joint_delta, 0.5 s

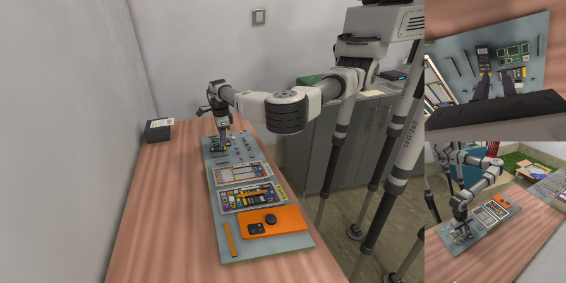R joints -38 90 96 115 93 84 -78, 658 -149 53, 0 0 -100, 2 -100 0, 26. Torso joints 686. Base. Camera 750 642 544, -5 -85 -53, -99 12 -11

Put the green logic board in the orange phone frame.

R615493497409498499475500 B500500500
